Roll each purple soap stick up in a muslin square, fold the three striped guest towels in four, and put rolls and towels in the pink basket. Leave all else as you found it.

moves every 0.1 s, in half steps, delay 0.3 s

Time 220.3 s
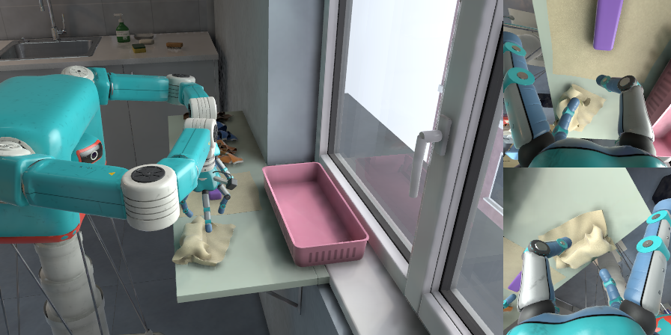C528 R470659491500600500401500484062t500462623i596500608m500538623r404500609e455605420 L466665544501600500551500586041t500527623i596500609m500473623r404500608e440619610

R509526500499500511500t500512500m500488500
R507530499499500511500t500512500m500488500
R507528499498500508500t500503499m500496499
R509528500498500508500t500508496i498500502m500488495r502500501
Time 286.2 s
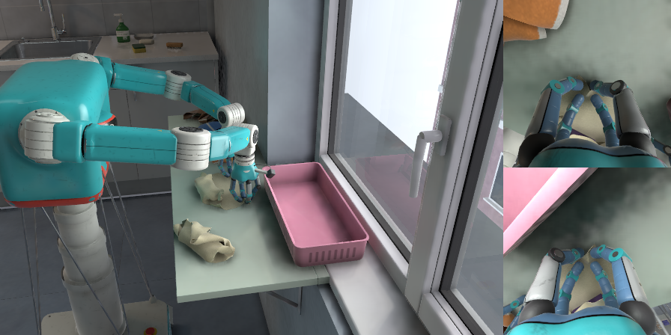C528 R493689555500600500405500470016t500485623i515500623m500515623r484500623e462616492 L483689596500600500594500535017t500515623i517500623m500484623r484500623e432627646

R496500503t500505500i496500500m500495500r504500500 L498500495t500494500i496500501m500505500r504500501
R496500504t500505500i496500500m500495500r504500500 L500500496500498500500t500494499i496500500m500505500r505500500
Rt500506499i495500500m500495500r504500500 L499500497t500494500i495500500m500506500r505500500
R498502504t500505499i494500500m500494500r505500500 L499502497500500500500t500493499i495500500m500506500r506500500
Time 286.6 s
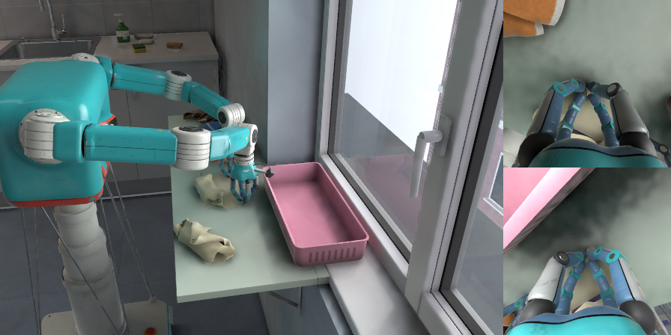C528 R493689556500600500405500470005t500492624i511500623m500510623r489500623e462616493 L483689595500600500594500535007t500510624i512500623m500489623r488500623e432627645

Rt500502499i493500499m500494500r505500500 Lt500497499i494500500m500507500
Ri498500499m500498499r506500499 Li493500499m500502499r505500499
Rt500502498m500499498r508500500 L498504499i490500501m500502498r503500498
Rr509500501 Lt500490495i486500496m500512494r511500494
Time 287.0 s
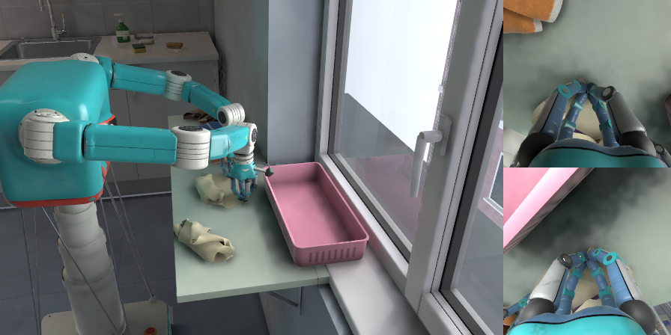C528 R493689557500600500405500470002t500492625i510500625m500508625r490500624e462616494 L483688594500600500594500535004t500508626i510500625m500491625r490500625e432627645

Rt500513493i483500491m500482490r516500490 Lt500481489i478500484m500525485r523500485
Rt500520487i471500481m500470480r525500479 Lt500475483i470500471m500535474r533500475
R498504495t500525482i464500472m500464472r531500468 L498502499t500473481i469500468m500536471r535500472
R497494496r530500471 L497494501i469500471
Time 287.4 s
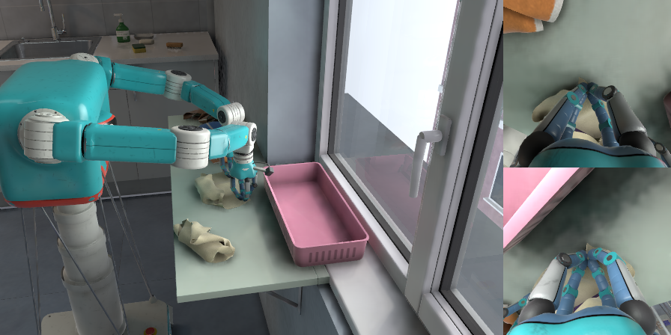C528 R493689557500600501405501470003t500492624i511500625m500509624r495500627e462616494 L483688594500600500594500535003t500508625i506500627m500492625r491500625e432626645

R496484498m500468474r528500474 L496484504m500534472r533500473
R495474497 L494472499i470500473
R493470496r527500476 L492468498501500498500
R490470497499500497500e503476490 L491470500502500496500
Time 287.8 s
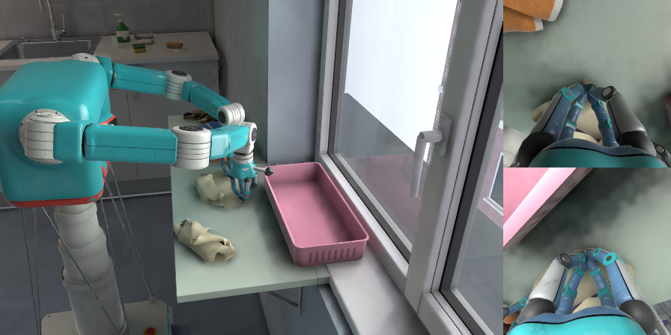C528 R492688557500600500405500470000t500493624i510500624m500505623r496500622e462615493 L482687594500600500594500535000t500507624i506500624m500493624r492500624e432626646

R487470498501500494500e503474486 L489470499503500495500
R487468496502500492500 L486470497502500492500
R485470495504500493500 L485470495502500492500
R485472495504500493500 L484472496504500493500
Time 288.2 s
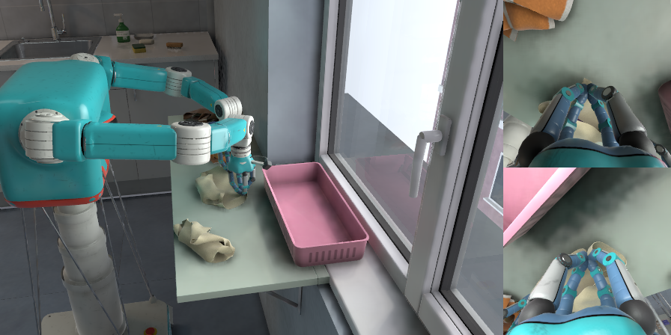C528 R491681556502600500405502470000t500493624i510500624m500506624r496500622e463610490 L481681594502600501594498535000t500507624i506500624m500493624r492500624e432623648

R487476496502500492500 L487476498504500493500
R491482496501500494500 L489482499503500495500
R494488499 L494488499
hold
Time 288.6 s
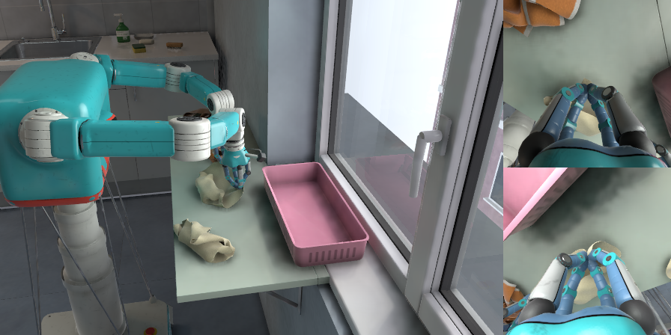C528 R488676555509600503405509470000t500493624i510500624m500506624r496500622e464606486 L478675593508600503593491535000t500507624i506500624m500493624r492500624e432620650

R498498499
L498496499501500498500
hold
L497498501
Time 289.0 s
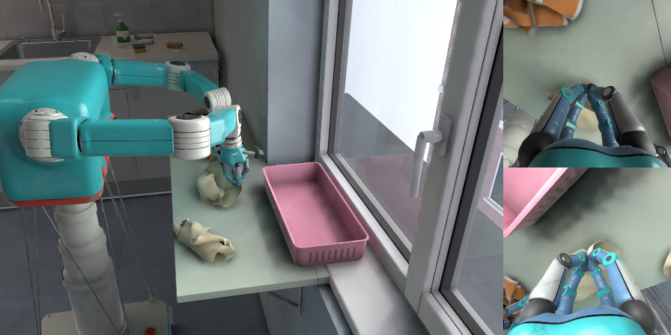C528 R487675555510600503405510470000t500493624i510500624m500506624r496500622e464605485 L478674593509600503593490535000t500507624i506500624m500493624r492500624e432619651

hold
hold
hold
R498496499501500498500
hold
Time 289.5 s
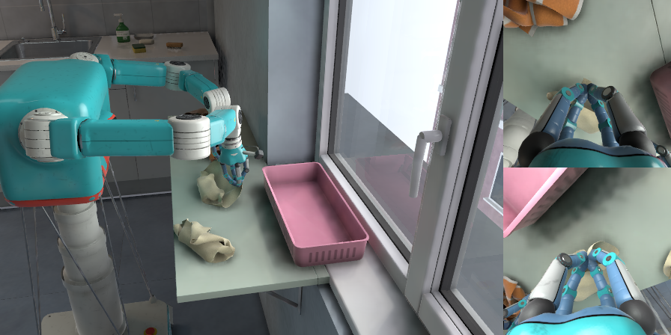C528 R487675555509600503405510470000t500493624i510500624m500506624r496500622e464605485 L477674593510599504593490535000t500507624i506500624m500493624r492500624e431619651

hold
hold
hold
hold
hold
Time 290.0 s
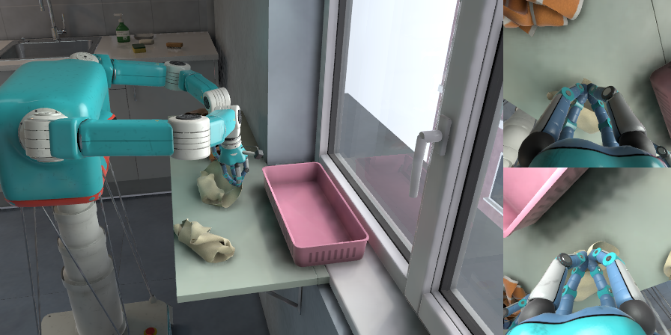C528 R487675555510599503405511470000t500493624i510500624m500506624r496500622e464605485 L477674593510599504593490535000t500507624i506500624m500493624r492500624e431619651

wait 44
R494494499501500498500 L493492496502500496500
R488490496502500496500 L485488495503500495500
R483484494502498492500 L479484494504502493500
R479482492503498490500 L475482492503504490500
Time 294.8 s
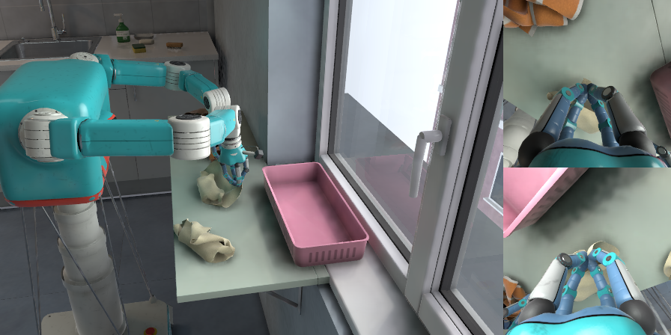C528 R487674555510599503405511470000t500493624i510500624m500506624r496500622e464605484 L477674593511599504593489535000t500507624i506500624m500493624r492500624e431619651

R478482491503498490500 L471482490503504490500
R475484492503498490500 L471484490504502491500
R473486491504500488500 L471486490505502489500
R471488490504500487500 L470490489504500487500
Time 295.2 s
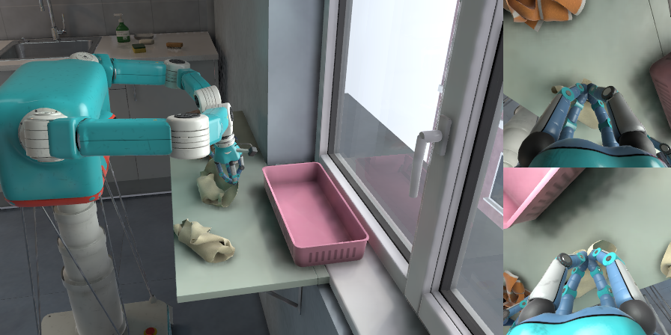C528 R483671553517598505407518469000t500493624i510500624m500506624r496500622e463603481 L472671591517598505593482532000t500507624i506500624m500493624r492500624e431618653

R470490489504500487500 L467492490505500485500
R469494491506500487500e498488486 L467494490504500487500
R470498489504500487500 L469496491504500487500
R468500488504500487500 L469500491506500487500
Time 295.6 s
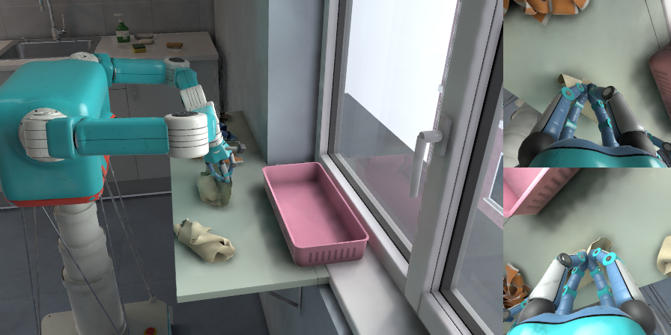C528 R477669552526596508409528469000t500493624i510500624m500506624r496500622e463600476 L466669589527596509591472530000t500507624i506500624m500494624r492500624e431617653

R470502489504500487500 L467502490506500487500
R470504489504500487500 L468504488504500487500
R470508489504500487500 L469508491505498485500
R471510490504500487500 L470510492505498485500
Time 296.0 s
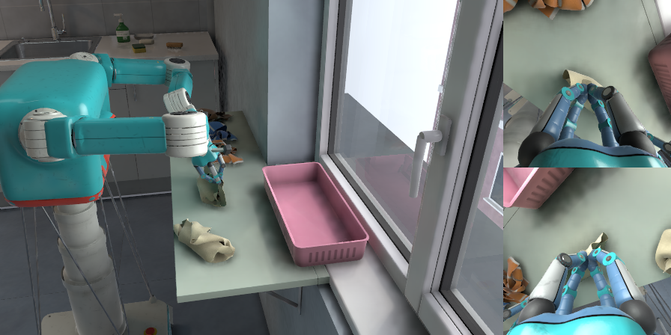C528 R471670549536592512412538471000t500493624i509500624m500506624r496500622e463599474 L460669587536593512588462529000t500507624i506500624m500494624r492500624e431618652

R473514491504500487500 L473514491504500487500i469500473
R475518492503500486500 L475516492504500487500e508502479
R475520492504500487500 L476520495506500487500e512488477
R477520493504500487500 L477520493506500487500e514484471
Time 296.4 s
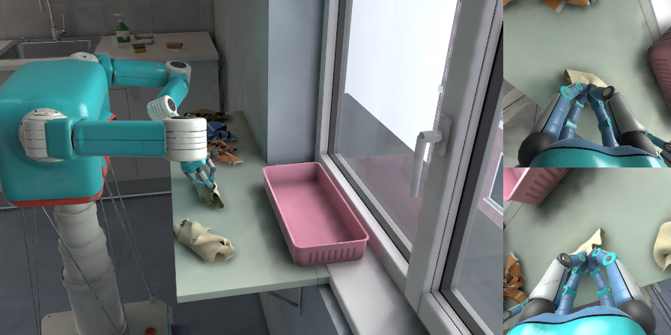C528 R465672547546588515417548472000t500493624i509500624m500505624r496500622e463602474 L454672585546587515583451528000t500507624i507500624m500493624r493500624e432621648

R479520492504500487500 L479522492504500487500e513486469
R481522493504500487500 L480524495504500488500e512488466
R482524496503500490500 L481524497504500493500e511488470
R483524494 L484524496504500497500e509488469
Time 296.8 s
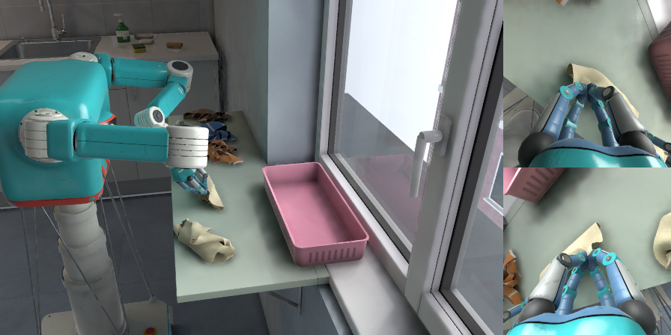C528 R461677546554582518422557474000t500493624i509500624m500505624r496500622e463609476 L449677583555582518577442526000t500507625i508500624m500494624r493500624e435618642

R488518496501500498500 L488518496e506490474
R491514496 L491512496e504494482
L496506500500498500500e503496490
hold
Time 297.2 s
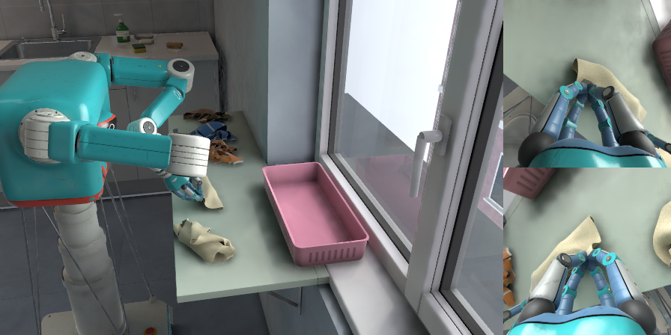C528 R457682545558579520425561475000t500493624i509500624m500505624r496500622e463614477 L446682582558579520575439525000t500507625i508500624m500494624r493500624e437615636

L498496499500500500500
R498498499
hold
hold
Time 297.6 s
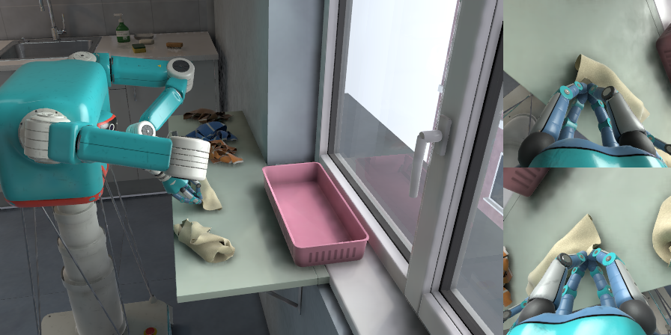C528 R457683545558579520425561475000t500493624i509500624m500505624r496500622e463615477 L446683582558579520575439525000t500507625i508500624m500494624r492500624e437615635

R500502500499500502500 L497502501499500502500
R500508500498500504500 L499508502498500504500
R500512500497500505500 L502514501496500507500
R502514501498500508500 L502514501498500508500
R503512499498500508500r528500476 L501512503499500506500
R504510497497500505500 L501510503
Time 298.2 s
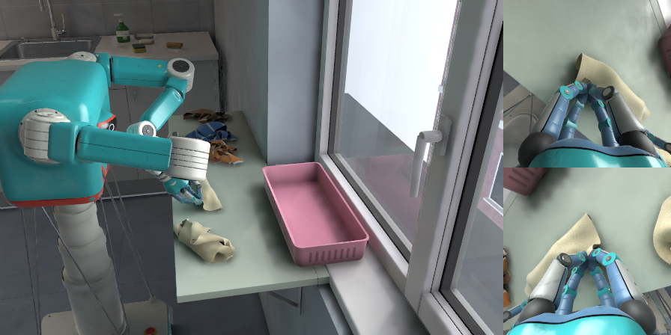C528 R457685545557580519424560474000t500493624i509500624m500505624r496500622e463616477 L446684582557580519576440526000t500507625i508500624m500494624r492500624e437615636

L503506504499498502500
hold
hold
R499502497
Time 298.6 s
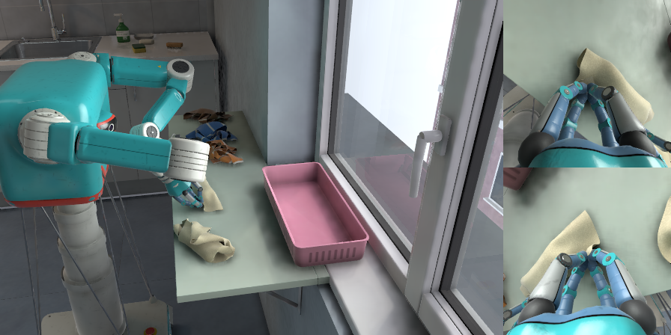C528 R458687545553583518422556474000t500493624i509500625m500506624r496500622e462616477 L446687582554582518578443526000t500508625i508500624m500494624r493500624e436616637

Rt500524483i466500473 Lt500474481m500532473r532500474
R497500496t500516488i475500481m500477482r519500484 L496500503t500482487i476500481m500523481r523500482
R496498494t500501496i493500493m500497494r501500496 L494498504t500498495i495500494m500504494r505500494
R496496491t500490499i507500498m500511499r487500500 L491496504t500509498i509500498m500489498r491500499
R495496493t500487500i510500499m500514500r485500502 L492496503t500511499i511500499m500486500r489500500
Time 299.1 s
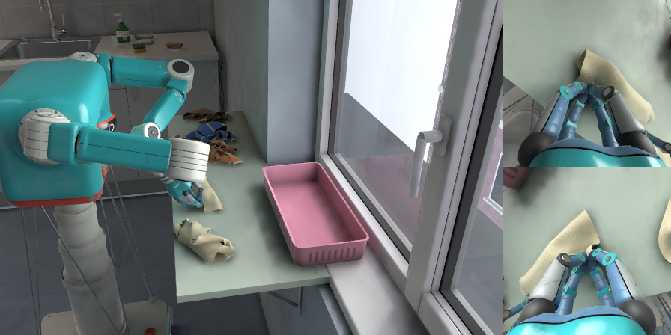C528 R458687545553583518422556474000t500493624i510500625m500506624r496500622e462616477 L446687582553583518578444527000t500508625i508500624m500494624r493500624e436616637

R496494496t500487501i511500499m500513501r485500502 L493494501t500512500i511500500m500486500r487500501
R496492496t500494501i507500501m500507501r492500502 L493492501t500506500i507500501m500492501r492500501
R496492496i502500501r498500501 L493492501t500501501i502500501m500498501r497500501
R496494496t500501500 L493494501r500500501
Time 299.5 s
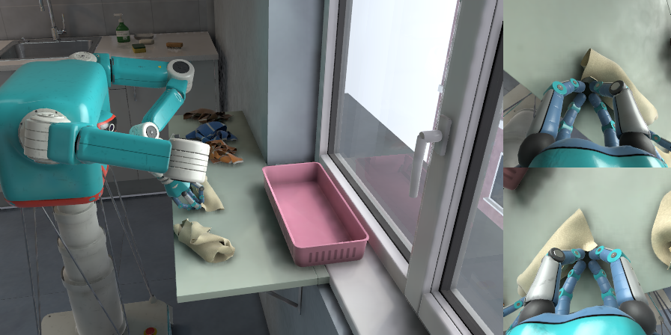C528 R457687544553583518421556473021t500482623i517500623m500516623r483500623e462616476 L445686583553583518578444527021t500518623i517500622m500483622r484500622e436616638

R496494498i499500500r501500500 Lt500499500r501500500
Rt500501500 L498496499m500501500
hold
R498498499
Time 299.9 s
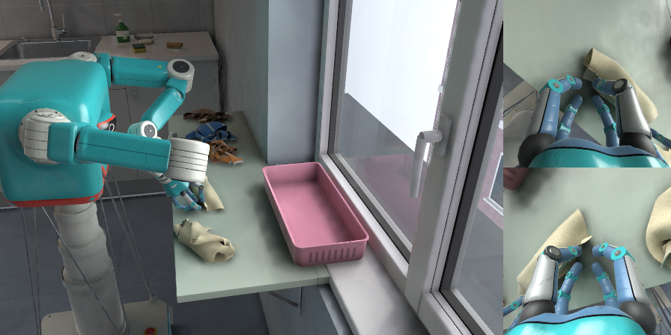C528 R456686543553583518421556473025t500480623i519500623m500519623r481500624e462615475 L444686583553583518578444527025t500519624i519500623m500481623r480500623e436616638

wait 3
R496488498t500492500i509500500m500508500r491500500 L497488501t500505500i505500500m500495500r495500500
R496476496t500487500i513500500m500513500r487500500 L495476502
R496466496 L492466503
R493462496499500502500 L490462506499500502500
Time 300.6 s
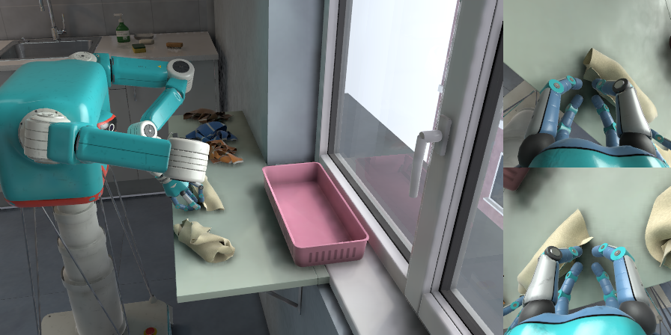C528 R456686543553583518421556473025t500481623i519500623m500519623r481500623e463615475 L444685583553583518578444527025t500519623i519500623m500481623r481500623e436616638

R496464500496500507500 L496460513498500508500
R502470505495500515500 L501464521496500516500
R505476512492500521500 L506468528494500521500e484458559
R504478513491500522500 L509470531493500523500
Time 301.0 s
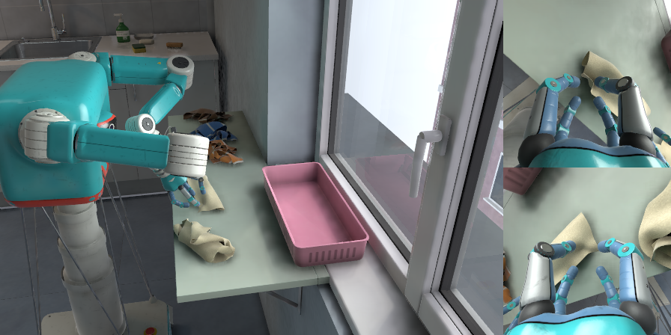C528 R455679542552584518421555473049t500468623i531500623m500531623r469500623e463609474 L442678584552584517579445527034t500524623i524500623m500476623r476500623e436611641

R504478513492500525500 L511470532490500524500
R506478514492500525500 L511470532490500524500
R506480514492500525500 L511472532492500525500
R506480514493500523500 L511472532493500523500
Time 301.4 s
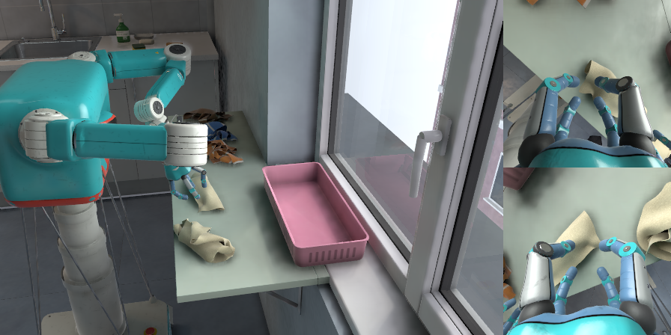C528 R456674544538592512413540470050t500468623i532500623m500532623r468500623e463602474 L444672590538592513587460529034t500524623i524500623m500476623r476500623e431603654

R505484512494500517500 L508476524494500517500
R503488508496500512500 L505482516496500512500
R500492504497500505500 L503490508497500505500
R500496500499500502500 L499496502499500502500
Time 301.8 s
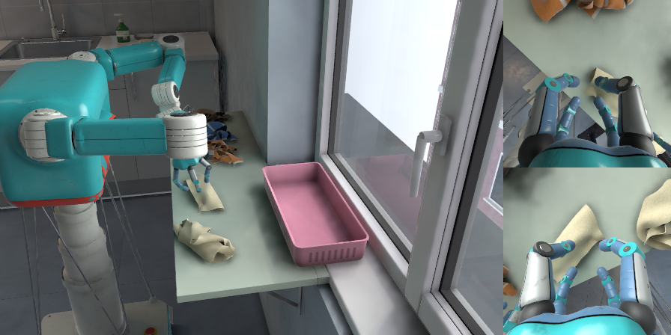C528 R457670547520598507408522469050t500468623i532500623m500532623r468500623e463599476 L446666598521598507593478531034t500524623i524500623m500476623r476500623e425598664

hold
hold
hold
Rt500494502i509500502m500506502r491500502
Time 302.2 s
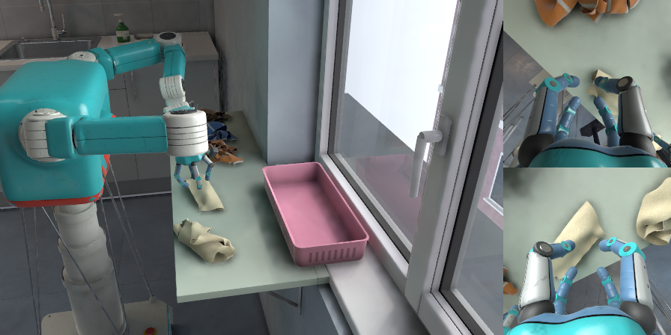C528 R458669548516599505407517468050t500468623i532500623m500532623r468500623e463599476 L446665599516599505593483531034t500524623i524500623m500476623r476500623e424598666

Rt500481504i527500503m500519504r469500502
Rt500470502i552500493m500532502r454500496
Rt500466498i550500489m500535498r447500486
Ri540500483r461500483
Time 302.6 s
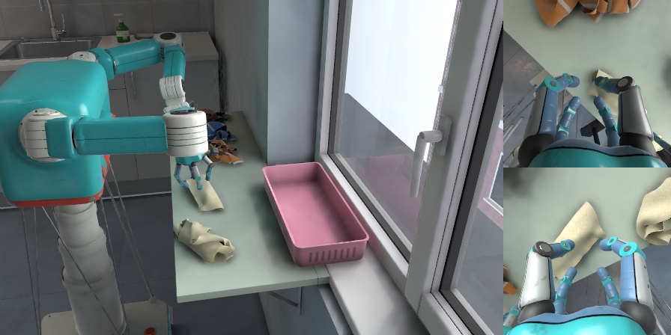C528 R458669548516598506407517468055t500465624i535500624m500534624r465500624e463599476 L446665599516598506593483531034t500524623i524500623m500476623r476500623e424598666

Rt500486497m500514497
Rt500495499i510500492r490500492
Rr495500496
R497496501t500505500m500496500 L499496502
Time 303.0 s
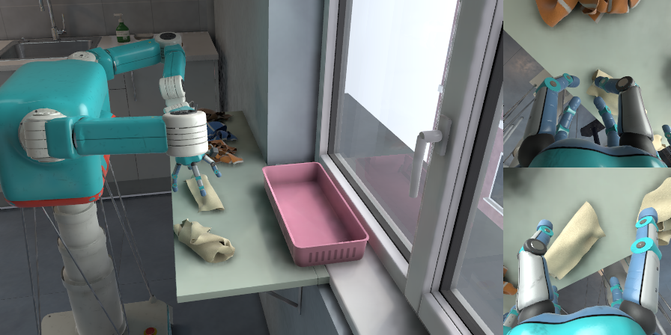C528 R458670548516598506407517468126t500429624i591500613m500571624r409500612e463599476 L446665599516598506593483531034t500524623i524500623m500476623r476500623e424598666

R498496504499500502500t500512500m500488500 L500496504499500502500
R499498506498500504500 L498494508498500504500
R501498512498500504500t500510499m500490499 L500492513497502505500
R502496514497498505500t500507499m500490499 L500490518497504505500
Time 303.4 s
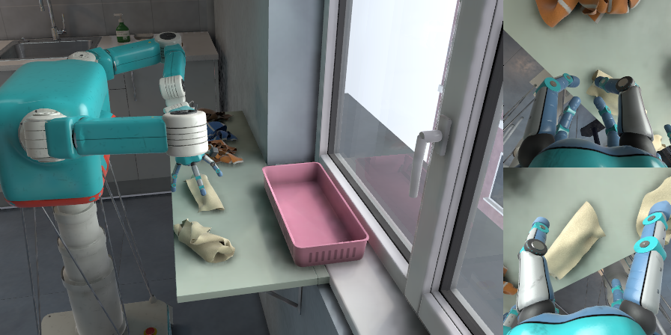C528 R458669548516599505407517468122t500432624i595500610m500568624r403500608e463599476 L446665599516599505594483531034t500524623i524500623m500476623r476500623e424598666

R501496516498498508500t500506500m500489500 L500490518499504506500
R501498516498498508500t500505500m500488500 L498490517499502506500
R504498515497498505500t500506500m500488500 L498490517496502507500
R502496514497498505500t500507500m500488500 L500490518496502507500
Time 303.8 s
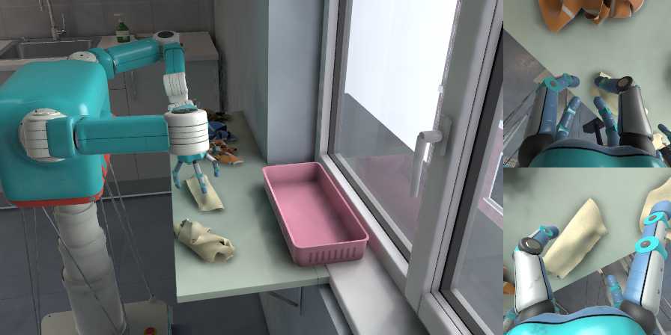C528 R458669551511599504406512467098t500443623i595500610m500555623r404500608e463600479 L446663603511599504595488529034t500524623i524500623m500476623r476500623e421597669

R501496516499500506500t500508500m500488500 L500490518499504506500
R502498514498500508500t500508500m500495500 L500490518499504506500
R502500514496498507500t500508500m500495500 L500490518498502508500
R503500517497498505500t500507500m500497500 L500490518497502505500
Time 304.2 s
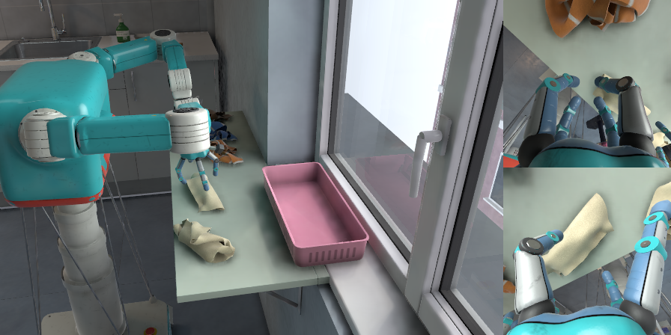C528 R459669555506600502406507466077t500451623i595500610m500541623r404500608e464600483 L447662607506600502596493528034t500524623i524500623m500476623r476500623e418596673

R503500517497498505500t500501500m500498500 L501490516497504505500
R502502514t500506499i500500499m500488498r501500501 L499492515
R502504514501500503500t500503500i501500499m500499500r501500500 L501492516501504503500
R501504516t500505500 L501492516
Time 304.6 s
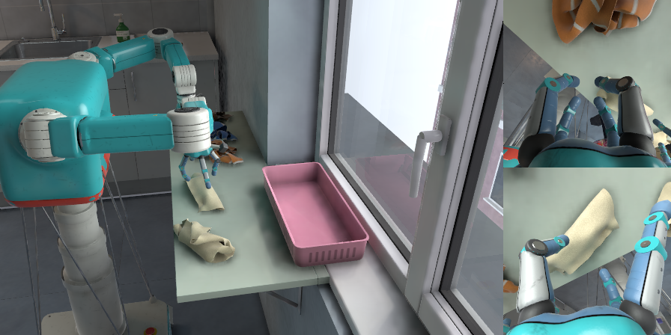C528 R459670558501600500406501465064t500459623i595500610m500537623r404500608e464602487 L447660611501600500597499525034t500524623i524500623m500476623r476500623e416596676

R502504519 L502492514500504500500
R502506519t500502500i503500497r498500498 L499492515500506500500
R501508516i503500497r498500498 L499492515500506500500
R504508515r498500498 L500492513500504500500e489488508
